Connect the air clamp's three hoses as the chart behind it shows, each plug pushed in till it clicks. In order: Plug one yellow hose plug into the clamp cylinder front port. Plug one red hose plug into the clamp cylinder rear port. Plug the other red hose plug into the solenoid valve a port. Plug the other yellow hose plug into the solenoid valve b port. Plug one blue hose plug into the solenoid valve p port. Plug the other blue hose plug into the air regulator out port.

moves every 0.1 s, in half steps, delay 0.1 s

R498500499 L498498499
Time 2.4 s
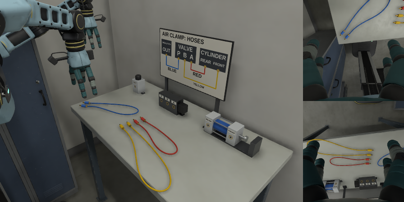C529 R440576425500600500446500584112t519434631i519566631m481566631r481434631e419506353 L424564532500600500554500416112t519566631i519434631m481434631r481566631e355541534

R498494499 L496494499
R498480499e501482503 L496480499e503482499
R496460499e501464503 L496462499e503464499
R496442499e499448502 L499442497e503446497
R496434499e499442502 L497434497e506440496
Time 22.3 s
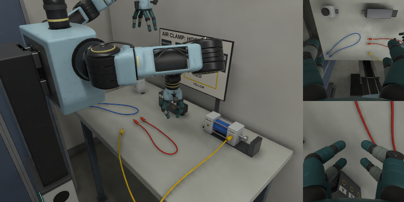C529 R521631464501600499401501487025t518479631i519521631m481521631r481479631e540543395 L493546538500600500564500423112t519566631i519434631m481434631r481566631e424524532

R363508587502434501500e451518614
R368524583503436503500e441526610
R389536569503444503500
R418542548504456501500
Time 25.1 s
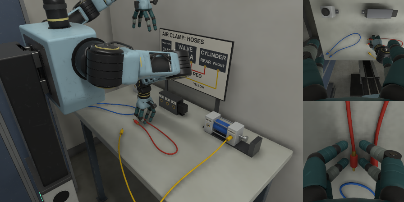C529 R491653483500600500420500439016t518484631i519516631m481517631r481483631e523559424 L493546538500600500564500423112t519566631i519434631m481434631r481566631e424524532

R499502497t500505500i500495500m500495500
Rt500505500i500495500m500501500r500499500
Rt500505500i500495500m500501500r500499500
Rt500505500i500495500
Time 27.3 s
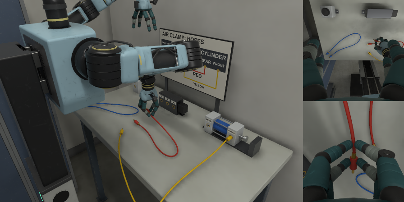C529 R499637477501600501406501466002t518491632i519509632m481512630r481488630e530550418 L493546538500600500564500423112t519566631i519434631m481434631r481566631e424524532

R614484402497578501500e548476390
R616498401497578501500
R616502401497578501500
R616504401497578501500
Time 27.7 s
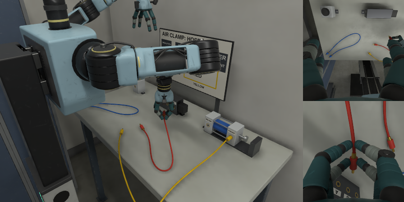C529 R517634462500600500400500509002t518491632i519509632m481512630r481488630e539545400 L493546538500600500564500423112t519566631i519434631m481434631r481566631e424524532

R616506401496576500500
R618510403496576500500e505498408
R614526425497574501500
R609546455497574501500
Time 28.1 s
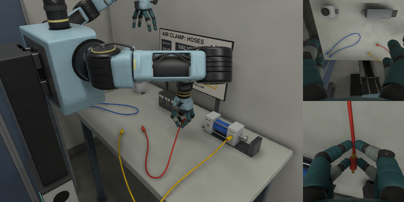C529 R536635447499600499413499550002t518491632i519509632m481512630r481488630e541545381 L493546537500600500564500423112t519566631i519434631m481434631r481566631e424524532

R586556487498556499500
R562550506499534497500
R533532515
R514516509501504498500
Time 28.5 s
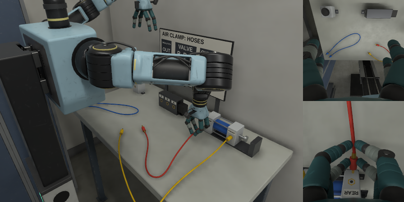C529 R550643444497600498432500573001t518491632i519509632m481512630r481488630e541548379 L494546538500600500564500423112t519566631i519434631m481434631r481566631e424524532

hold
hold
hold
hold
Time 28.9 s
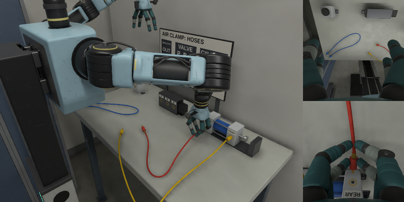C529 R551645445498600498432500573001t518491632i519509632m481512630r481488630e541550381 L493546537500600500564500423112t519566631i519434631m481434631r481566631e424524532

hold
hold
R496498500
hold
hold
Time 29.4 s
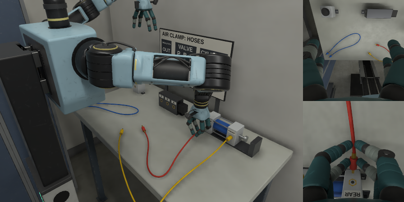C529 R551645445498600498432500573002t518491632i519509632m481512630r481488630e541550381 L493546538500600500564500423112t519566631i519434631m481434631r481566631e424524532

R497498501
hold
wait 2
R508496507
R520494516498502499500
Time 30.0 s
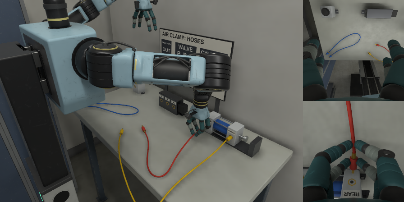C529 R551645445498600498432500573002t518491632i519509632m481512630r481488630e541550381 L493546538500600500564500423112t519566631i519434631m481434631r481566631e424524532

R526494521
R525496520
R522498517500500500500
R517498517
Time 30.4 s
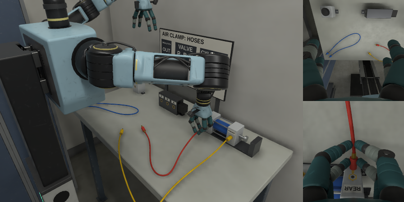C529 R555644448498600498433500574002t518491632i519509632m481512630r481488630e541550384 L493546538500600500564500423112t519566631i519434631m481434631r481566631e424524532

R518498515
R520498516
R521498518
R523498519
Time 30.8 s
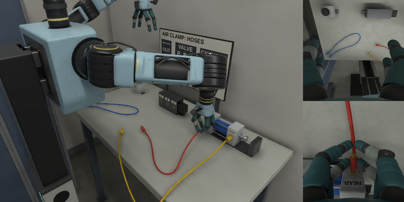C529 R558644451497600498432500574002t518491632i519509632m481512630r481488630e540552387 L493546537500600500564500423112t519566631i519434631m481434631r481566631e424524532

R520498516
R513498511
R502500501e500492500
R492498493
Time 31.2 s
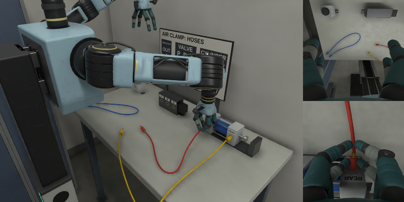C529 R560644452497600497433500574001t518491632i519509632m481512630r481488630e540553390 L493545537500600500564500423112t519566631i519434631m481434631r481566631e424524532

R490498492
hold
hold
R491498495
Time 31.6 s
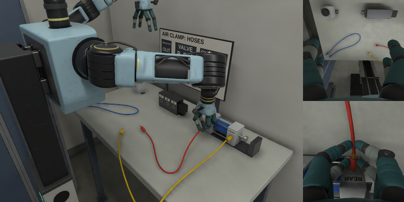C529 R560644452498600498433500574001t518491632i519509632m481512630r481488630e540551389 L494546538500600500564500423112t519566631i519434631m481434631r481566631e424524532

hold
hold
R495498496t501528482i500462472m500464476r500536476
R496498499t501513491i500479487m500479489r500521489
Rt501495498i500502498m500500499r500500499
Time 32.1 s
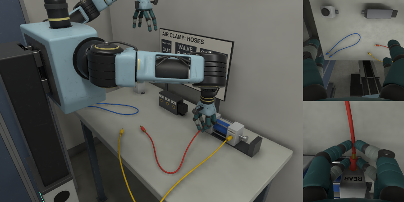C529 R560644452498600498433500574002t518491632i519509632m481512630r481488630e540551389 L494546538500600500564500423112t519566631i519434631m481434631r481566631e424524532

Rt500489499i500511500m500508501r500492501
Rt500488500i500513500m500509501r500491501
Rm500509501r500492501
Rt500497500i500505500m500504500r500496500
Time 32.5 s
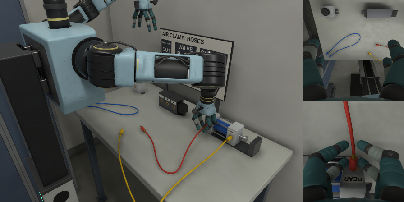C529 R559644452498600498433500574018t518482631i519516631m481517631r481482631e540551389 L493546537500600500564500423112t519566631i519434631m481434631r481566631e424524532

Ri500501500m500501500r500499500
R497490497r500501500
R493476495m500499500
R479454494500490500500
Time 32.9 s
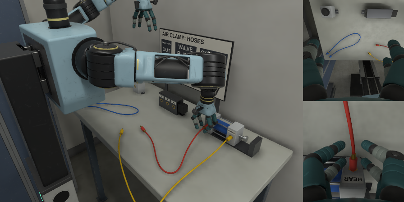C529 R559644452498600498433500574026t518479631i519521631m481521631r481479631e540551389 L493546538500600500564500423112t519566631i519434631m481434631r481566631e424524532

R453432495500472500500
R422428498500450500500
R388442507500434500500e504462491
R367466514500422500500
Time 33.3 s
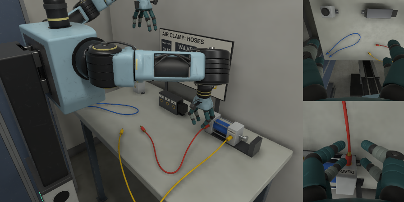C529 R554635451499600498424500565026t518479631i519521631m481521631r481479631e541546384 L493546538500600500564500423112t519566631i519434631m481434631r481566631e424524532

R354484520500418500500
R350494523502416501500
R350498523502416501500
R349500522501416503500
